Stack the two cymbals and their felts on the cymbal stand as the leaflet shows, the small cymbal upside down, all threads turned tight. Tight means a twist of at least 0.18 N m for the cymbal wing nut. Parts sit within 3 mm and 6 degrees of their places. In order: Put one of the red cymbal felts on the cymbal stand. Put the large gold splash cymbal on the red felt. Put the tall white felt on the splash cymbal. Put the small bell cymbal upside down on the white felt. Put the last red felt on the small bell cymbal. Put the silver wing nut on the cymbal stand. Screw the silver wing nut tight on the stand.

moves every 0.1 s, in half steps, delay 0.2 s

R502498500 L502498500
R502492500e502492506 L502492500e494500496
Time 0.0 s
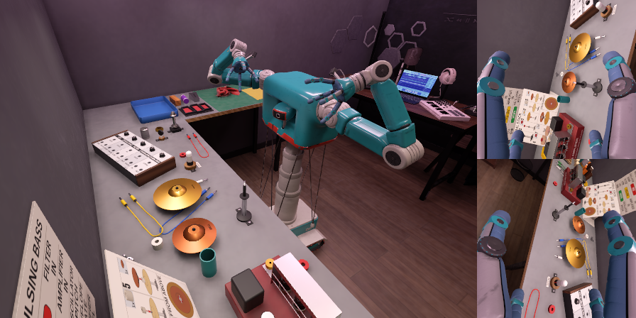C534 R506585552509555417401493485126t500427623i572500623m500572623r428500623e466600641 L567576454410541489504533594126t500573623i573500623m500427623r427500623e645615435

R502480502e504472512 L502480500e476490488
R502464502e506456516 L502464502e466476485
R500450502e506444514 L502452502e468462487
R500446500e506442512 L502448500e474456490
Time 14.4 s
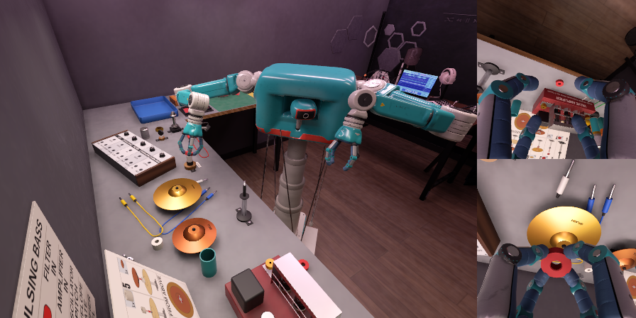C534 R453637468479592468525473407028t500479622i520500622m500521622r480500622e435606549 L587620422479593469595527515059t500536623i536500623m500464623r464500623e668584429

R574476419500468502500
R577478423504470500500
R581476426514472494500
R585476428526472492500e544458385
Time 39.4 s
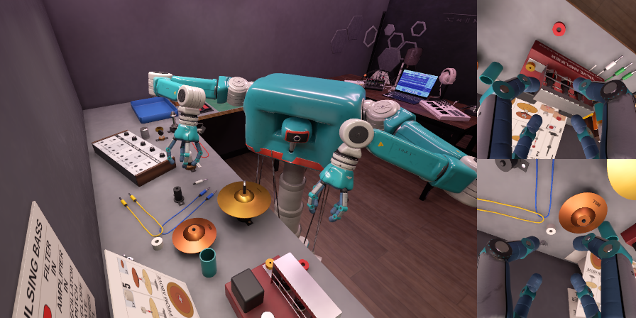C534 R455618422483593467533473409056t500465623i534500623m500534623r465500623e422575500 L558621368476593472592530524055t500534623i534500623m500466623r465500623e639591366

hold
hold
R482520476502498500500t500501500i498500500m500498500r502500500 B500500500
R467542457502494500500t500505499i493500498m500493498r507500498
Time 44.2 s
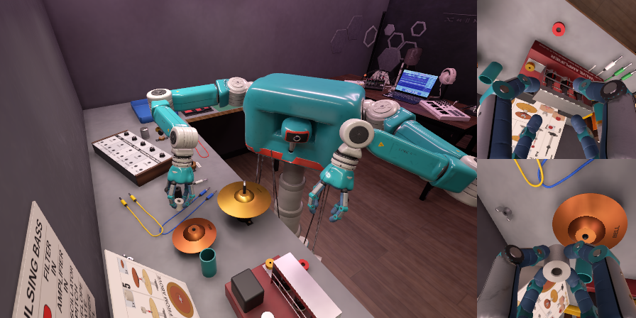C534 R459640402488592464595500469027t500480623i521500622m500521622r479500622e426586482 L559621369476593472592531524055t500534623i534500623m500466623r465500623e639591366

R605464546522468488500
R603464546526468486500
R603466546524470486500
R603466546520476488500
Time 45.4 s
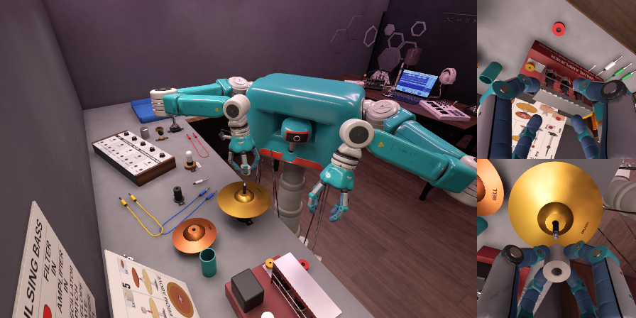C534 R507625425512599490599489510027t500480623i521500622m500521622r480500622e436579463 L559621369476593472592531524055t500534623i534500623m500466623r465500623e639591366

R498520500496500498500
R498544500494500498500
R498556502496500498500
R500558500
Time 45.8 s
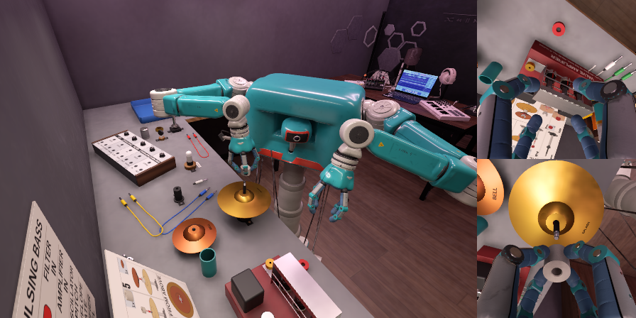C534 R507628424513598488599488510027t500480623i521500622m500521622r480500622e435583464 L559621369476593472592531524055t500534623i534500623m500466623r465500623e639591366

R500558502e496532506
R500556502
R500546500
R500548500
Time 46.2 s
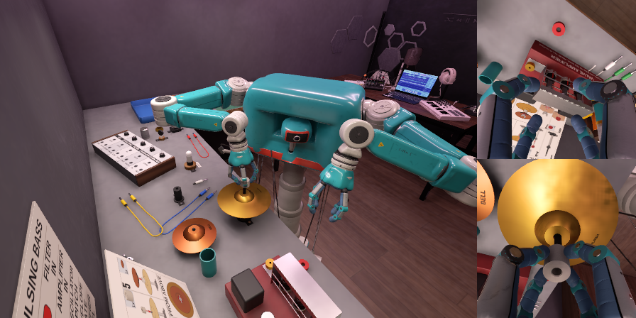C534 R507640424514598486599487511027t500481623i520500621m500521622r480500622e435589465 L559620369476593472592531524055t500534623i534500623m500466623r465500623e639591366

R502534498
R500508500t500503499i495500499m500492497r508500497
Rt500502500m500495499
Rt500502500r503500499
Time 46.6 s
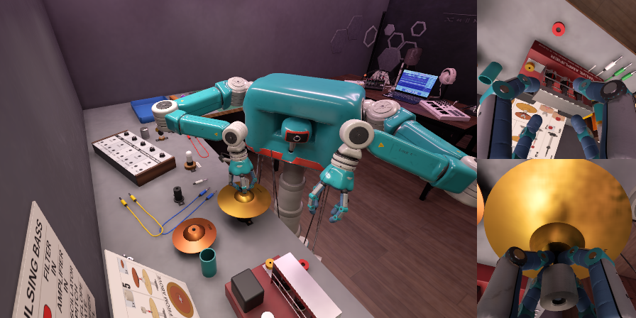C534 R507648424514598487599487511010t500489619i511500618m500512619r489500619e435593465 L559621369476593472592531524055t500534623i534500623m500466623r465500623e639591366

Rt500500501i499500500m500498500r501500500
Rt500499501
Ri498500500
Rt500500499i499500500m500499500
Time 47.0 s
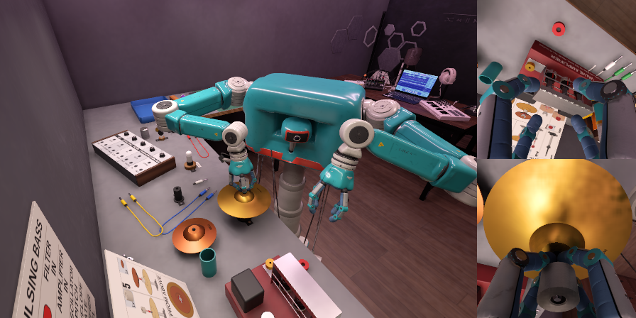C534 R507647424514598487599487511009t500490620i511500619m500512620r489500619e435593465 L559621369476593472592531524055t500534623i534500623m500466623r465500623e639591366

R500500502i500500499m500500499r500500499
R500502502t500499500i502500500m500502500r498500500
Rt500497500i503500500m500503500r497500500
R502502502t500495500i504500500m500504500r496500500
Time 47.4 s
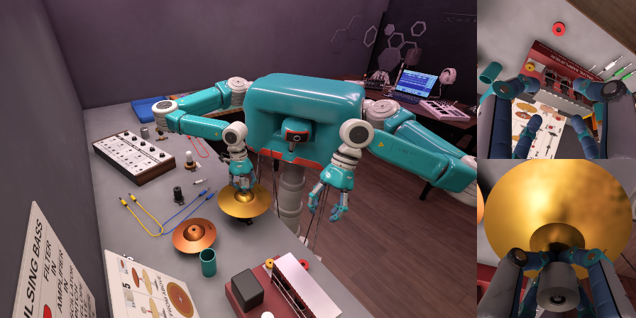C534 R507647424514598487599487510010t500489619i511500619m500513620r489500619e435593466 L559621369476593472592531524055t500534623i534500623m500466623r465500623e639591366

Rt500487502i512500502m500511502r488500502
R502500502t500485503i514500503m500513502r486500503
Rt500487503i513500503m500512502r487500503
Ri509500502r491500502
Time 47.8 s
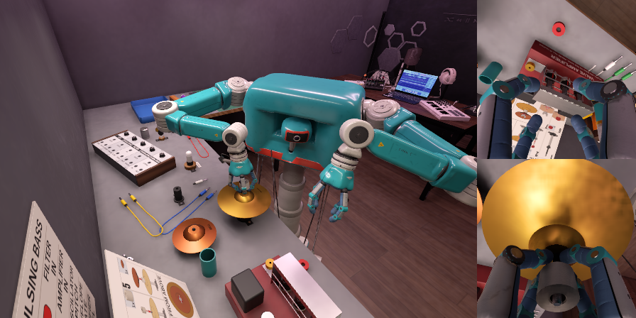C534 R507648424514598487599487510026t500481621i518500620m500520621r482500620e435594466 L559621369476593472592531524055t500534623i534500623m500466623r465500623e639591366

R500498500m500504501
Rt500498500i503500501r497500501
Rm500502501
Rt500499500
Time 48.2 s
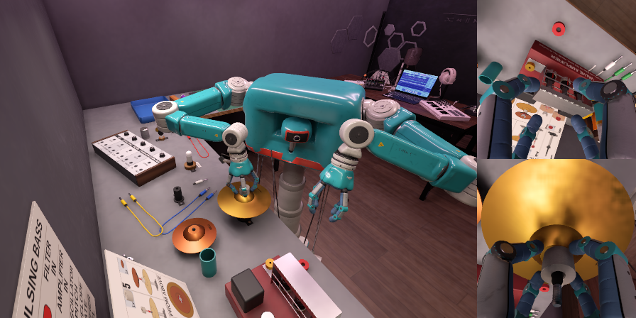C534 R507648424514598487599487510045t500471623i529500622m500529623r471500623e435594466 L559621369476593472592531524055t500534623i534500623m500466623r465500623e639591366

hold
Rt500498500i502500500m500502500r498500500 Lt500502500i502500500m500498500r499500500
R500468502500504498500t500494500i506500500m500506500r494500500 L482502506
R500428502502510496500i506500500r494500500 L456512513502498502500
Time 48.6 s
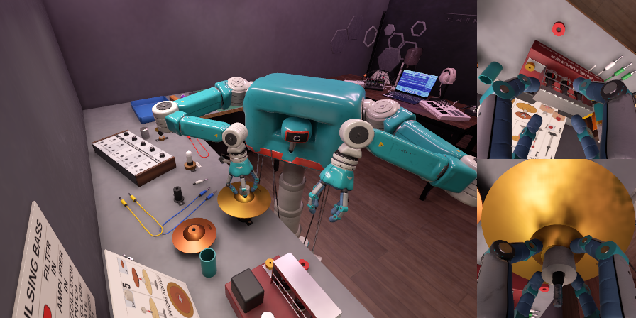C534 R507649424514598487599487510047t500470623i530500623m500530623r470500623e435594466 L559621369476593472592531524055t500534623i534500623m500465623r465500623e639591366

R500400502504528492500 L436516519508488508500r499500500
R500386502506548486500 L428520519518474516500
R478402492506562484500 L428520519524464522500
R446430479506572484500 L430520519526458524500
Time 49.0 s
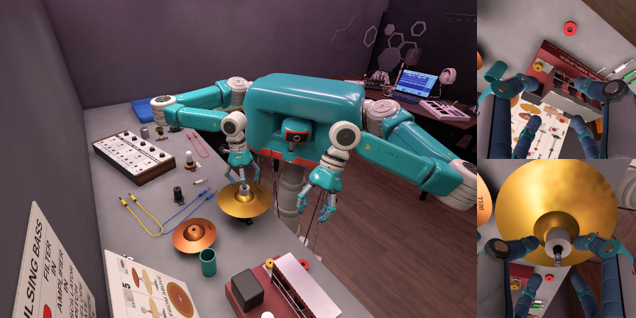C534 R507632424517598486598482494058t500464623i536500623m500536623r464500623e434583466 L548624372474593474589534531059t500536623i536500623m500464623r464500623e627596365

R421460471504576484500 L432518519528456523500
R413484468502576486500 L434516517528454523500
R413496468504576484500 L440516517528454519500
R413498468506576480500 L442516517528454517500
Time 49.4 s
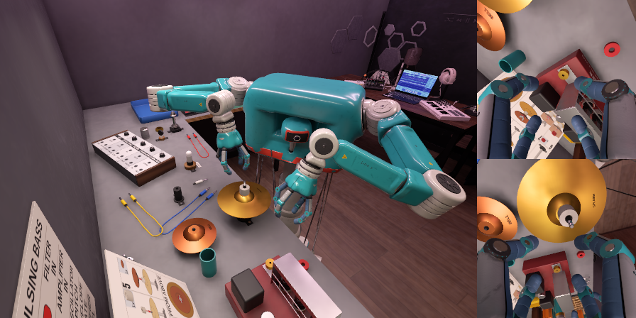C534 R494619419519596479578472444059t500464623i536500623m500536623r464500623e428579477 L532629375465592483567538564059t500536623i536500623m500464623r464500623e616605367

R415498470508574478500 L444514515530454517500
R415498474512572476500e489496536 L444514515532456517500
R417498474514572474500 L446514513536456517500
R416496476515570472500 L446514513538458517500
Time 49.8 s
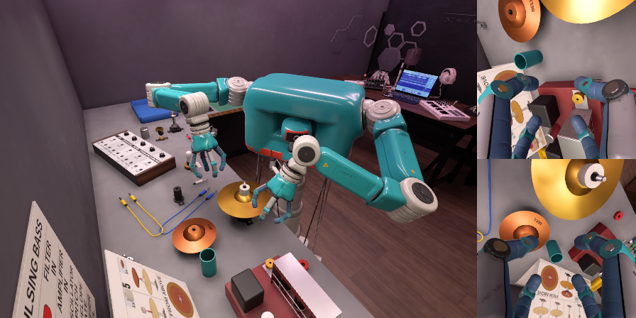C534 R475619412520594474529469410059t500464623i536500623m500536623r464500623e425579487 L519633379457590489534527590059t500536623i536500623m500464623r464500623e606613370

R416500478517566468500 L446516513540462517500
R416506480519564462500 L446516513542464517500
R424522483523558458500 L448516513544466517500
R434542487527554451500 L448520513544470515500
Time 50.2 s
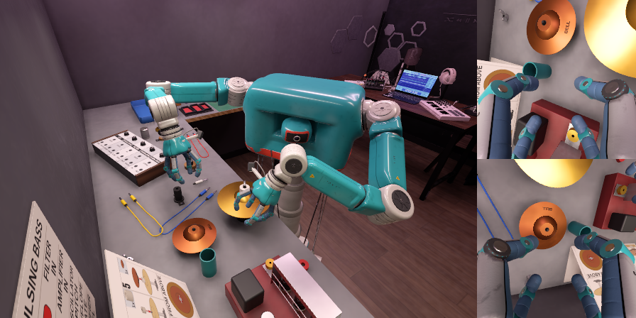C534 R456620406528592474473482406059t500464623i536500623m500536623r464500623e424581490 L506637382448585500502501600059t500536623i536500623m500464623r464500623e599622377

R448566489529548449500 L450528511542472513500
R460582493533544447500 L450534511542474511500
R476596496533540451500 L456546511538478509500
R488608498531538457500 L462560511530482507500
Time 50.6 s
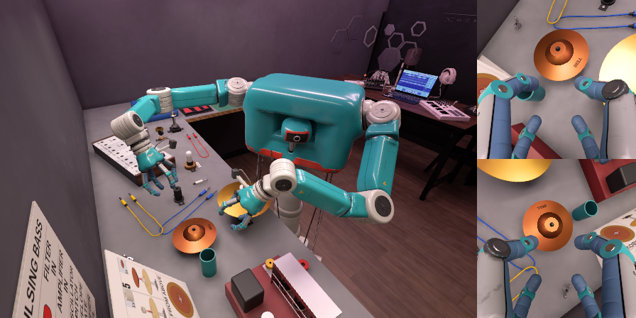C534 R443631403552583478437519424059t500464623i536500623m500536623r464500623e425592486 L494643385437577514480467592059t500536623i536500623m500464623r464500623e594631384

R496596500521524472500e519552472 L474558508518490504500
R498574502510510490500e516536482 L488548504
R500542502e508520492 L498528502
R502516502 L502510502
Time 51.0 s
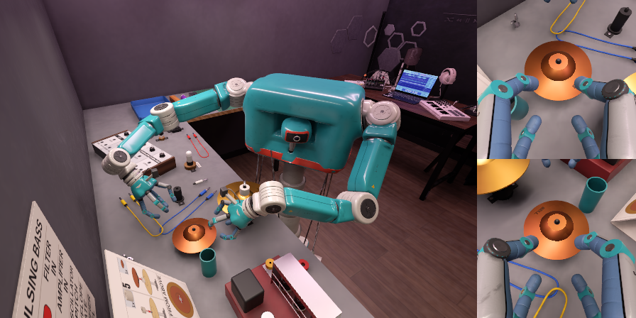C534 R441653402568570480432550447059t500464623i536500623m500536623r464500623e429604480 L487655387432571521472449582059t500536623i536500623m500464623r464500623e591636391

hold
hold
hold
hold
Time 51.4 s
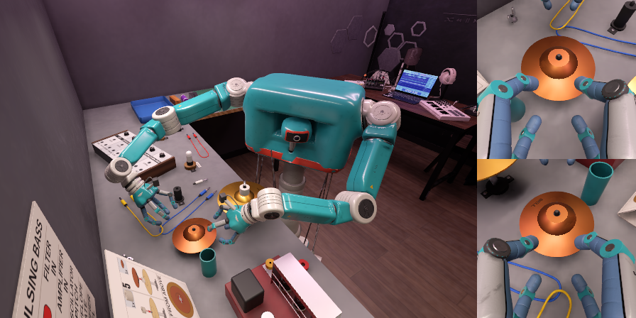C534 R441657402568571480432550447059t500464623i536500623m500536623r464500623e430605480 L487658387432571521473450582059t500536623i536500623m500464623r464500623e592637392

R510522498 L492522506
R520546494 L484548510
R528556493 L476560512
R532552491 L472556513498498500500
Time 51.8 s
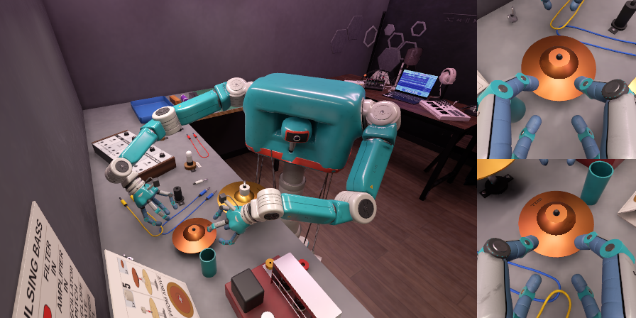C534 R442661402568571480432550447059t500464623i536500623m500536623r464500623e431608479 L486662388432571521473450582059t500536623i536500623m500464623r464500623e590638394

R530538491 L474542512
R524524494 L478526508
R514512498 L488510504
hold
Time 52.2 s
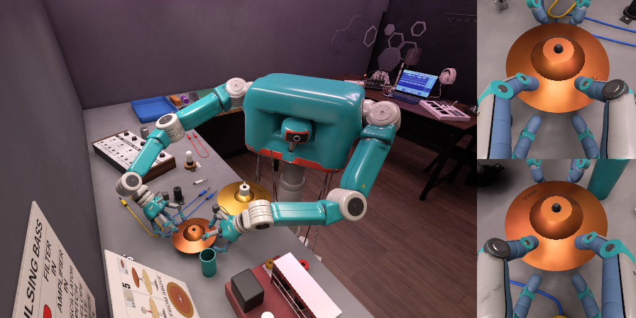C534 R448671399568571480432550447059t500464623i536500623m500536623r464500623e434613477 L480673390432571520472450582059t500536623i536500623m500464623r464500623e586639398

hold
hold
hold
L500498502
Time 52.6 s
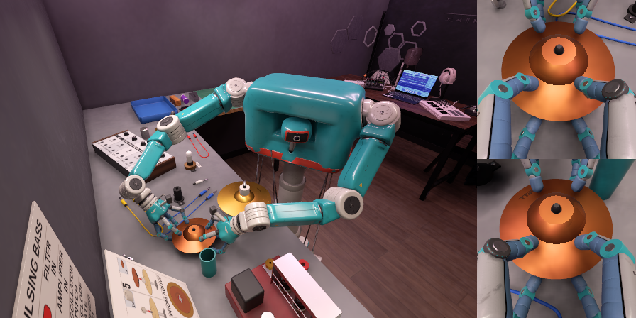C534 R450672399568571480432550447059t500464623i536500623m500536623r464500623e434613477 L479674390432571520472450582059t500536623i536500623m500464623r464500623e585639398

R502496502t500505500i495500500m500495500r505500500 Lt500495500i495500500m500505500r505500500
hold
Ri495500500m500495500r505500500 Lt500495500
Rt500505500i495500500m500494500r505500500 Lt500495500i495500500m500505500r505500500
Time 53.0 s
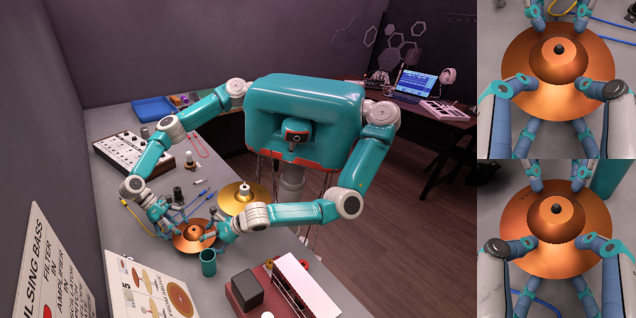C534 R450672399568571480432550447055t500466623i534500623m500534623r466500623e434613477 L479674390432571520472450582055t500534623i534500623m500465623r466500623e585639398

Ri495500500m500495500r505500500 Lt500495500i496500500m500504500r504500500
Rt500504500i495500500m500494500r505500500 Lt500495500i496500500m500504500r504500500
Rt500504500i495500500m500494500r505500500 Lt500495500i501500500m500504500r504500500
Rt500504500i495500500m500494500r505500500 Lt500495500i501500500m500504500r504500500
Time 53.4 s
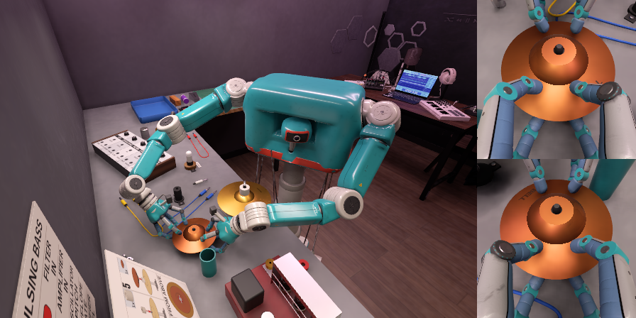C534 R450672399568571480432550447043t500472623i529500623m500528623r471500623e434613477 L479674390432571520472450582043t500528623i530500623m500471623r471500623e585639398

Rt500504500i495500500m500494500r505500500 Lt500495500m500504500r504500500
Rt500504500i495500500m500494500r505500500 Lt500494500m500504500r504500500
Rt500504500i494500500m500494500r505500500 L502500500500500500500t500494499m500504500r504500500
Rt500504500m500499499r505500500 Lt500493499m500504500r504500500
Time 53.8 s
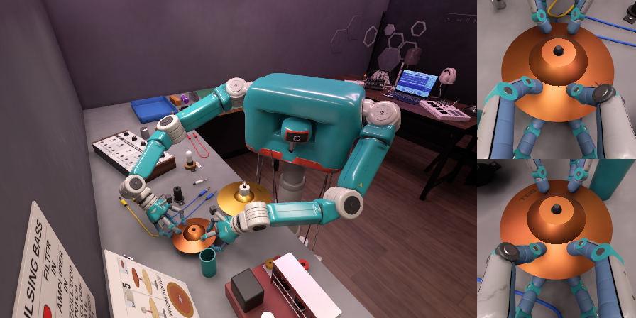C534 R450672399568571479432550447032t500476623i525500623m500522624r477500623e434613477 L479674391432570520472450582035t500524624i530500623m500475623r475500623e585639398

Rt500504500i493500499m500500499r501500500 Lt500493499m500504500r505500500
Rt500504500i492500499 Lm500505500r502500500
Rt500505500 Lt500493499m500499500r499500500
Rt500505500i491500498 Lt500492499m500499500
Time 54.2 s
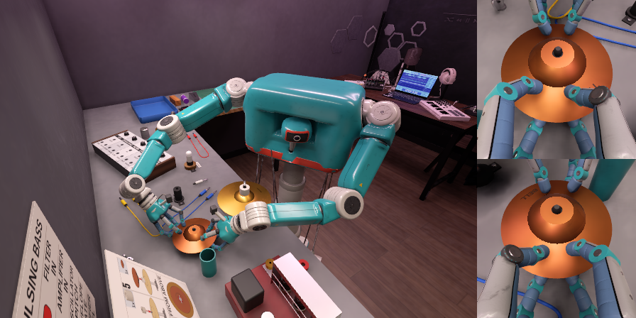C534 R450672399568570479432550447027t500481623i523500625m500522624r479500624e434613477 L479673391432570520473450582028t500521624i530500623m500479623r478500624e585639398

Rt500506499i491500498
Rt500507499i491500498 Lt500491498
Rt500507499i491500498 Lt500490498
Rt500507499i490500498 Lt500491498m500502499r502500499
Rt500508499 Lt500490495i493500498m500509497r509500497
Ri490500498 Lt500486493i487500496m500515494r515500494
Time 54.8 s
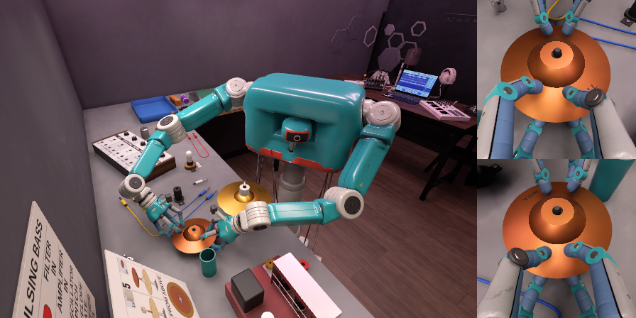C534 R450671399568570479432550447026t500484625i520500625m500523624r477500624e434613477 L479673391431570521473449582028t500518626i530500623m500476624r476500624e585639398

Ri489500498 Lt500483491i483500494m500519492r519500492
Rt500508496i490500496m500493498r508500497 Lr518500492
Rt500512494i484500492m500486495r515500494 Lt500484492i493500498m500515493
Rt500515491i478500488m500480491r521500490 Li498500500
